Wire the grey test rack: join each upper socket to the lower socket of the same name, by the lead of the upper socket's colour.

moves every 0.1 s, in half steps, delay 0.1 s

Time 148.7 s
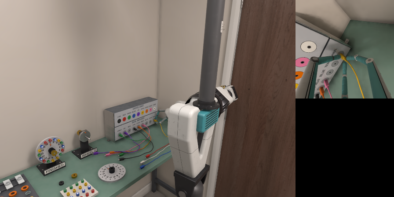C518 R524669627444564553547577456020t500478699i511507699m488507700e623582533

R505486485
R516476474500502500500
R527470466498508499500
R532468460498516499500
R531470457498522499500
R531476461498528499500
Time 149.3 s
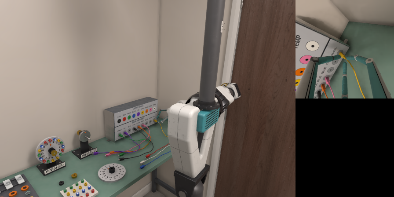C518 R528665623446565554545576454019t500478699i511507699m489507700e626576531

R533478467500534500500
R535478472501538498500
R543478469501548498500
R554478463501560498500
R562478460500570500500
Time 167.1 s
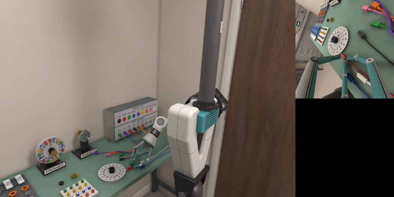C518 R481677488443567453552574543019t500478699i512507699m489506700e605599537

R492510490m499501500
R493508490m499505500
Rm499509501
Rm499514501
Ri500500501m497515502
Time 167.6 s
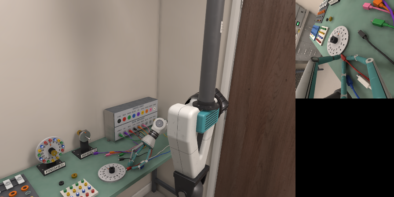C518 R479678487443567452552574542019t500478699i511506699m489506699e603602537

Ri500501501m497514502
Ri500502502m496514503
Ri501503501m497513503
Ri490496498m509502501
Ri488495497m508501501
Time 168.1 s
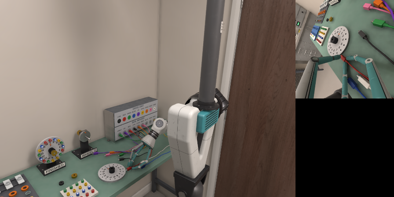C518 R479678487443567452552575542019t500478699i511506700m489507699e603602537

Ri488495496
Ri487494495
R499500497i485495494
Ri484496494
Ri484498494
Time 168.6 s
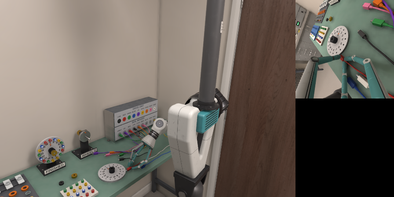C518 R479678487443567452552574542012t500478699i505500698m491504700e603602537

Ri484500494m506503500
Ri484503494m506503500
hold
Ri486505495
Ri488505497
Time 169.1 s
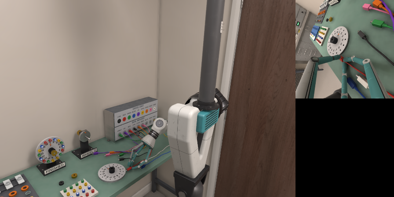C518 R479678487443567452552574542011t500478699i502500697m489505701e603602537

hold
hold
R503496495i501502501
R503490495i502503501
Ri502504501
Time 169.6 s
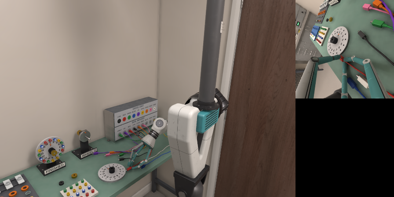C518 R479678487443567452552574542012t500478699i504501698m490506702e603601537

Ri498504500
Ri494503499m504500499
Ri500504500m494503500
Ri505505498m493504499
Ri506503499m494503499
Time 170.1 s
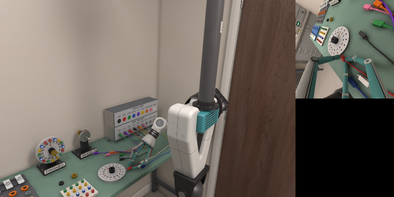C518 R480677487443567452552574543017t500478699i506506699m489510702e604601537

R500500496i508502499m493505499
Ri508502501m493505501
Ri505501501m494506502
Rm499504502
Rm504503502
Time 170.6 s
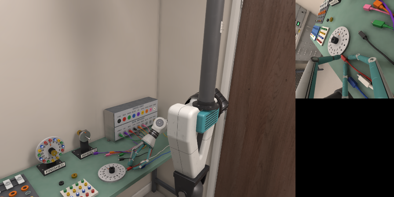C518 R480677487443567452552574542028t500478699i517509699m484511700e604601537

Rm508502501
R499500497m509502501
Rm507504501
Rm501505502
Rm493507502
Rm489508502
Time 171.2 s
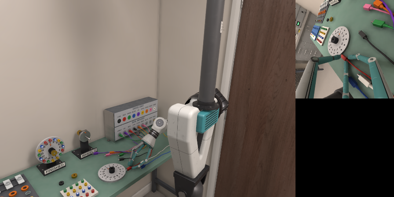C518 R480677487443567452552574542023t500478699i517509699m493510702e604601537

Rm490505501
Rm490504501
R503498495m489505501
R502488496m490506501
R503480497500498500500m492507501
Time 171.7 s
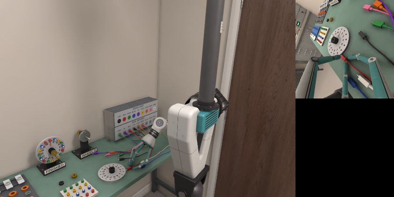C518 R480677487443567452552574542028t500478699i517509699m483511702e604601537

R508472502500494500500m498507501
R511472505500490500500m505501500
R514476508500488500500m506496499
R514484508500488500500i500501501m504493498
R511490505m501494498
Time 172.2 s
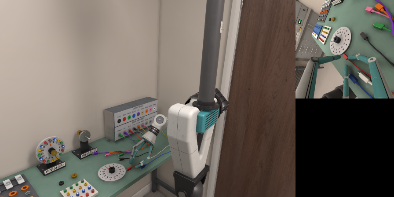C518 R481673488445567450550574545031t500478699i517509699m482516702e605599538

Rm500497498
hold
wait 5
R499500497
hold
hold
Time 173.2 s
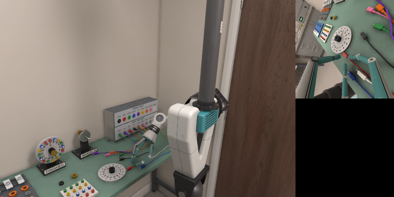C518 R483672489447567448548574546028t500478699i517510700m483510700e606598538

R500498496
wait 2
Ri494497500m505496500
hold
Ri495497500
Rm502499500
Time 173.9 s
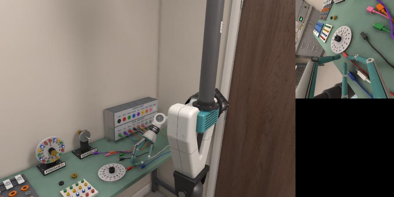C518 R483672488447567448548574546021t500478699i512507700m487507700e606598537

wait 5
R492508494502504501500
R484520491502506501500
R483528488502506501500
R487530490
R490526489
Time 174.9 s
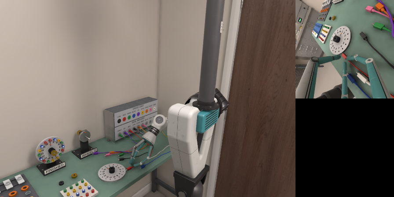C518 R481676488445567450549574545019t500478699i511507700m489507700e604601537

R492518490500502500500
R493510492
R496504494
Ri501502500m500503500
Ri502503501m500505500
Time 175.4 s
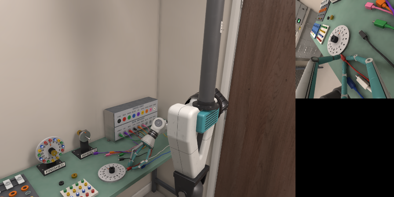C518 R479679487445567450550574545018t500478699i511505699m489505699e603602537

Ri503505501m500507500
Ri503506502m500508501
Ri492499500m511501499
Ri491499500m510501500
Ri491499500
Ri488498497m510498499
Ri485497495m511497498
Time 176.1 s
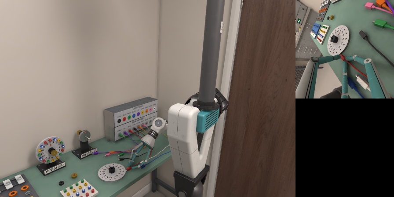C518 R479678487445567450550574545014t500478699i509504700m493505700e603602537

Ri484497494m513495496
Ri483498494m514495495
Ri482499494m512496496
Ri481501494
Ri481502494
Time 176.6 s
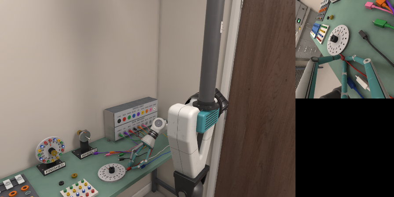C518 R480679487445567450550574545012t500478699i507502700m492503700e603603537

hold
hold
R500480496i493498496
R499460497i490496494
R500430504502504501500i489496494
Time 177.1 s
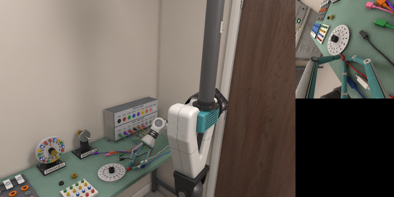C518 R480677487445567450550574545012t500478699i508502699m493503700e603602537

R502410510500510500500i484496493
R507396519500524500500i480498492
R511394525500538500500i477499491
R515396535500552500500
R514400546499560502500
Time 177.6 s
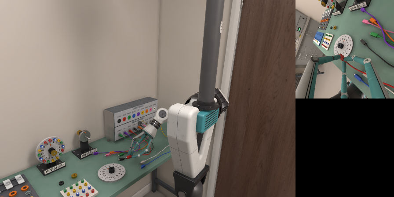C518 R480658492437567462557574536011t500478699i502500696m489503701e611590538

R516408556499564502500
R516416565498564499500
R517426574498566499500
R518436581498566499500
R517444587500568500500
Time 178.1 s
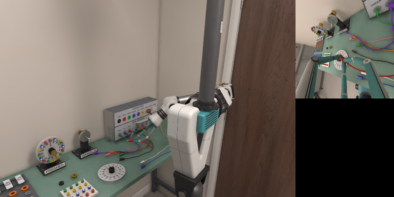C518 R483643506427567489566574511011t500478699i502500696m489503701e619579535

R516450591500568500500
R509458595500568500500
R502464600500568500500
R493474602502570501500
R484482603502570501500e442522531
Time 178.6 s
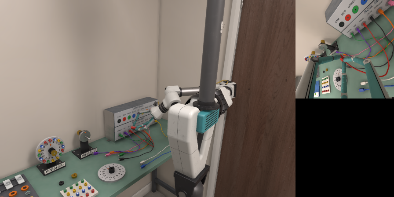C518 R485635530431568525563574477011t500478699i502500696m489503701e620576535

R474490600502568501500
R464500598502566501500
R453512597502556501500
R444524593502546501500
R442530583502530501500
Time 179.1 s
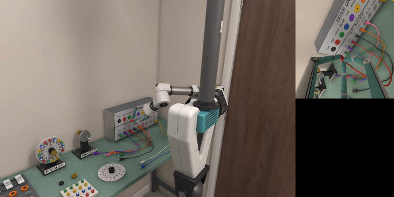C518 R479636552446567551548574454011t500478699i502500696m489503701e602584542

R446534570
R456528552
R468522536
R480512519
R490506507500500500500
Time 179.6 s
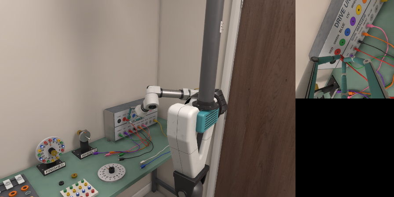C518 R471641563450567555545574451011t500478699i502500696m489503701e594589544

R496500500
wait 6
R500496496
hold
hold
R503496503500496500500
R505496509502492501500
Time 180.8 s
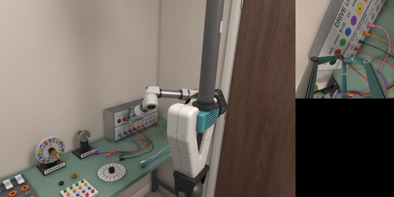C518 R470642564450567555545574450011t500478699i502500696m489503701e593589544

R506496511
R501498507
R497498505500498500500
R495498502
R494498504
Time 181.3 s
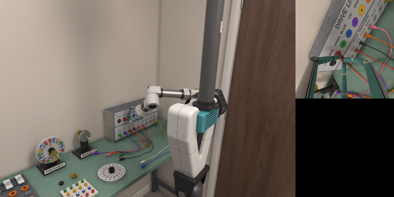C518 R470642566448566554546575452011t500478699i502500696m489503701e595589544

R493496506
R490494508e497494503
R487494509
R483490512i502501502
R480488515i504499503
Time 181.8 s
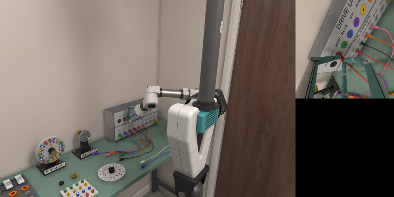C518 R469641567448567553547574452013t500478699i501503696m488506702e593588544

R480490515i505496504
R483490512i497494501m511493495
R483490512i487491497m509493496
R481490513i479489492
R478490514
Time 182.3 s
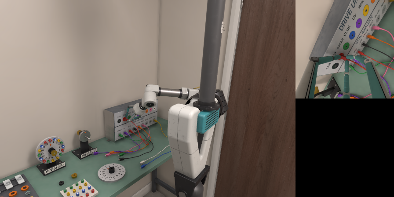C518 R467641569449567553547574452018t500478699i513505702m499510699e592588544

R476490513
hold
hold
hold
R476494509
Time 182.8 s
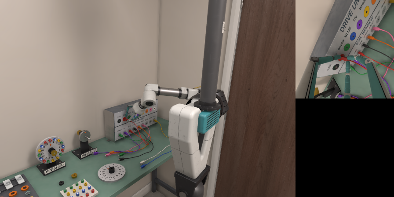C518 R467640570450568553547573451021t500478699i513509702m498514699e591588545

R474492508
R471492506
R469492506
hold
hold
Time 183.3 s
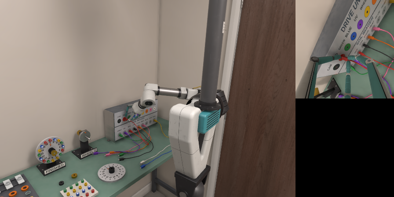C518 R466640570450568553548573451024t500478699i514510702m500516699e589588545

hold
R471494506
R467494505
R464494506
R464494506
R467494509
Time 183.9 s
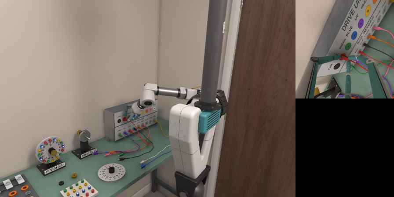C518 R465639569450568553548573451026t500478699i515513702m499516699e588589545

hold
hold
hold
R496506505
R515516500
